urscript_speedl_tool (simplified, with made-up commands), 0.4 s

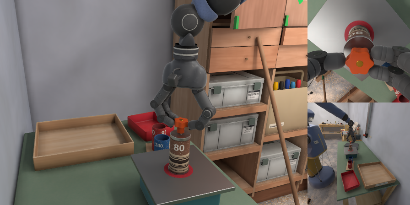R 79 296 652, 0 100 0, -86 0 50, 32, tips 0 -29 159, 15 25 160, -15 25 160. Camera 1338, 1 34 94, 100 -2 0

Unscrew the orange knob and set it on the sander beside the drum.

speedl(in_tool([0.001, 0.002, 0.003, 0.00, 0.01, 1.67]), a=5)
rq_move(182)
set_thumb([0.000, -0.006, -0.001])
set_index([0.000, 0.009, 0.000])
set_middle([0.000, 0.010, 0.000])
